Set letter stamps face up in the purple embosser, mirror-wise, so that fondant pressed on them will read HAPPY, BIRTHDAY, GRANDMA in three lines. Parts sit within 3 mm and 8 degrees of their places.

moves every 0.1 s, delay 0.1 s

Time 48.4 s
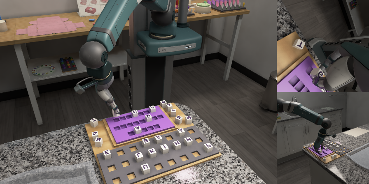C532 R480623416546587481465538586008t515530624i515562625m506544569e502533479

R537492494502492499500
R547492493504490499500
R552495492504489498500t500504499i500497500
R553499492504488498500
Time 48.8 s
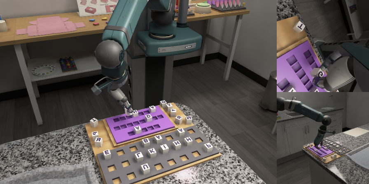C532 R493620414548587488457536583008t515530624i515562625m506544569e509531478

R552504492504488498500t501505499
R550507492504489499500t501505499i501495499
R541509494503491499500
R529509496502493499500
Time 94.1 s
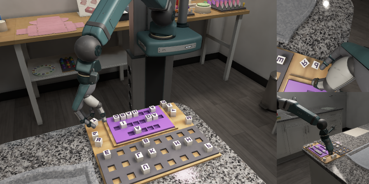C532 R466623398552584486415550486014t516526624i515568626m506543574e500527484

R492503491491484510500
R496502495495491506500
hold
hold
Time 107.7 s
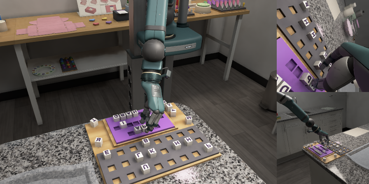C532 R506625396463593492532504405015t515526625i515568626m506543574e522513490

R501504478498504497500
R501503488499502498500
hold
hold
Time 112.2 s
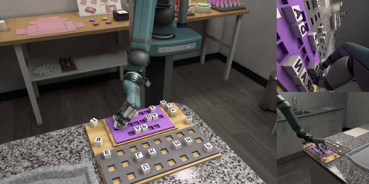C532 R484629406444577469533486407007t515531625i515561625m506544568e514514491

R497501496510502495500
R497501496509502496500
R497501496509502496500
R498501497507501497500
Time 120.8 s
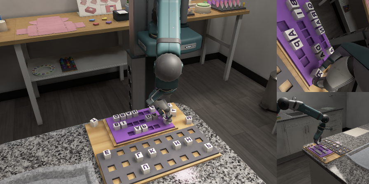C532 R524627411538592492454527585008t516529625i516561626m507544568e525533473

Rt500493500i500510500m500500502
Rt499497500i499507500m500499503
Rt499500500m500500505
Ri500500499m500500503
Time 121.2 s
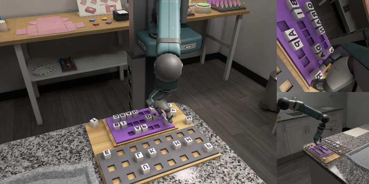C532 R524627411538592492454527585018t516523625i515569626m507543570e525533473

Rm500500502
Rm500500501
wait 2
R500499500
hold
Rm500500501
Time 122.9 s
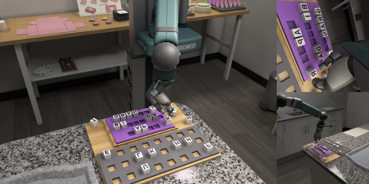C532 R523622411549587492441539570013t515527624i515568625m507543574e525526478

R499498498487471492500
R500498498487471494500
R500498499488470495500
R500498499488470496500
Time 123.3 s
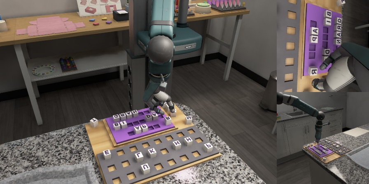C532 R523621410560580500425556534014t515526624i515568625m507543574e524520483

R500499498488469498500
R500498498488469499500
R501498498488469500500
R501499498488468502500
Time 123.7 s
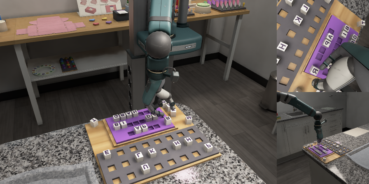C532 R523620410560579513421561490015t515526624i515568625m507543574e523516486

R502500498489468503500
R503499498489468504500
R503499498489468505500
R503500499489467507500
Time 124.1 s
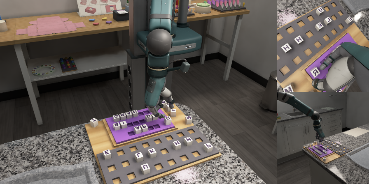C532 R524620410548584525434553447015t515526624i515568625m507543574e524513490

R503500500489467508500
R504500500489468509500
R505500500490468510500
R505502501490468511500
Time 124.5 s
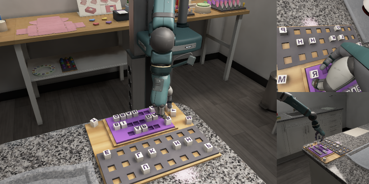C532 R524620410526592528461537415015t515526624i515568625m507543574e525510493

R505502501489468513500
R505503502489469513500
R505503502490471514500
R504503502491474513500
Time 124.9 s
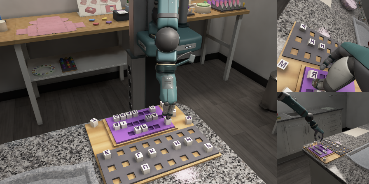C532 R525621410498598519498519402015t515526624i515568625m507543574e527508496

R503503502493478512500
R503504502494484509500
R502508501497491505500
R501513500499497502500
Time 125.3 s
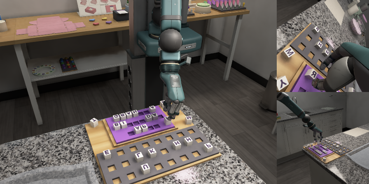C532 R525622410477597505527511404015t515526624i515568625m507543574e529507498

R500514500
R500511500500500500500t500504500i500495500
R500505500
Rt500504500
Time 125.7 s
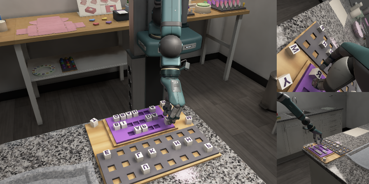C532 R525627410475597503529511405014t515526624i515567625m507543574e529508495

Rt500503500i500495500
Rt500503500
Rt500503500
Ri500497499m500500499
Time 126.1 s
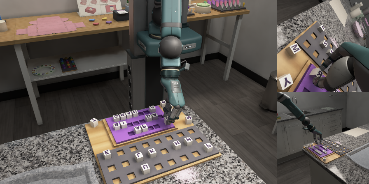C532 R525628410475597503529510405007t515530624i515562626m507543574e529509495

Rm500500497
R500499500t501505499i501494499
R500491500i501495499m500500497
R499483500m500500497
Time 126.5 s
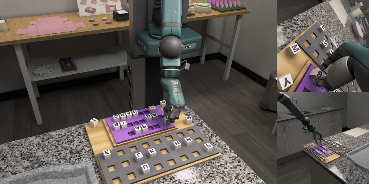C532 R525628410475597503529510405007t515530624i515561626m507543572e529509495

R491482501496498502500
R480489502493497505500
R466494503489495509500
R457496503486494513500
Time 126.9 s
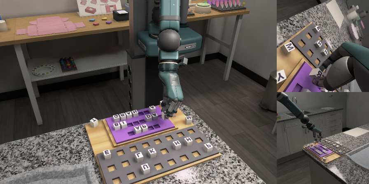C532 R522622410472596498531507405007t515530625i516561626m507543569e528506499

R452500503484494516500
R452505504485495517500
R460508503488496516500
R470507502491498512500
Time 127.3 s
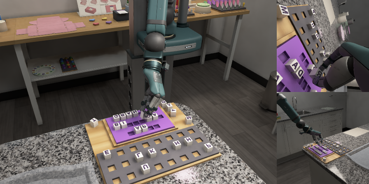C532 R503621410454586476538495408007t515530624i516561626m507543569e522505500

R483505502495499507500
hold
hold
hold
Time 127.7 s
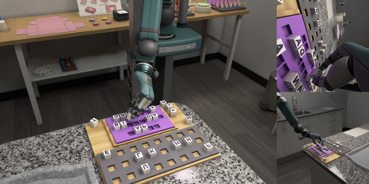C532 R495623410446578468541492409007t515530624i516561626m507543569e519507498

R500506499501501499500
R500511499501501498500
R500512499501501498500
R500508500
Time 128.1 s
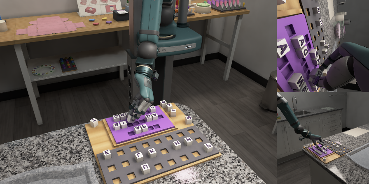C532 R495626410447579469540492409007t515530625i516561626m507543569e519508496

R500506501
R500505502
R499504499505501497500
R498504497510503495500
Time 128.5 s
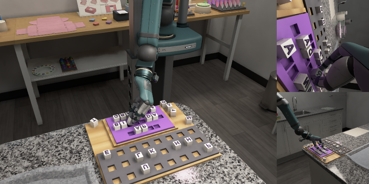C532 R495628411447579470540492409006t515531624i516561626m507543569e519510495

R497503496511503494500
R496501496509503495500
R496500495509502496500
R495501495509502496500
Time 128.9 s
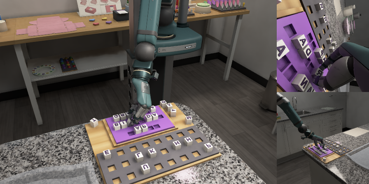C532 R494629409452586484536502407006t516531624i516562626m507543569e518510494

R496501496
R498501498503501499500
hold
R500501500500500500500
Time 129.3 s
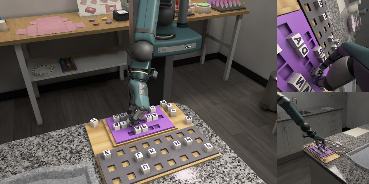C532 R493629409455589491534509406006t516531624i516561626m507543569e518511494

hold
hold
R499498500
R499495500
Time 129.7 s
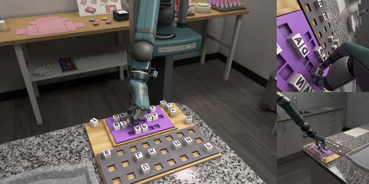C532 R493629409454589491534508406006t516531624i516561626m507543569e518511494

R499490500
R500486500
R500486500
R500490500
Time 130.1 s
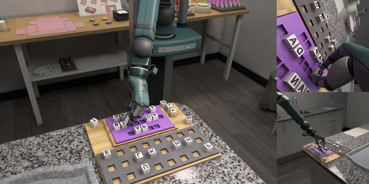C532 R493625409454589491534508406006t516531624i516561626m507543569e518509496

R500494499
hold
hold
hold
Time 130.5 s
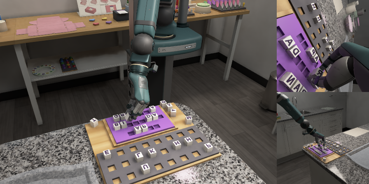C532 R493623408454589491534508406006t516531624i516561626m507543569e518508497

R500499500
R499498499
R496496493502503498500
R492495485504506495500
R487496474506510492500
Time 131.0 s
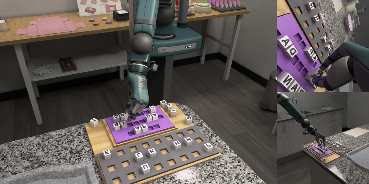C532 R492622407456590494532509406006t516531624i516561626m507543569e518508497

R484499467507513490500
R485503469506512491500
R489506477504509494500
R494510489502505497500
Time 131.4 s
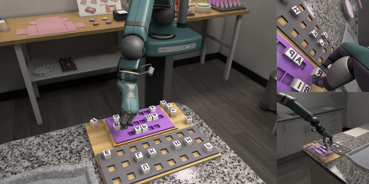C532 R487622395468594508519515403006t516531624i516561626m507543569e515515489

R498514496
R500513500
R500508500t499503499i500497499
Rt500501500i500499500
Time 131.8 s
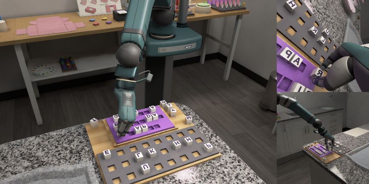C532 R486627394470595510516515403006t516531624i516561626m507543569e513520485

Rt500499500i500501500
Rt501497500i500503500
Rt501495500i500505500
Rt500493500i500508500m500500502
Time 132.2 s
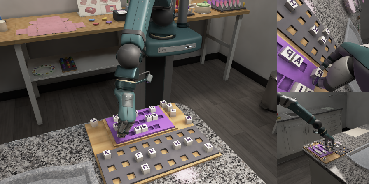C532 R486628394470595510516515403009t516529625i516563626m507543569e513520485

Rt499496500i499506500
Rt499499500m500500502
Rm500500502
Rm500500502
Ri500499500m499500502
Rm499500502
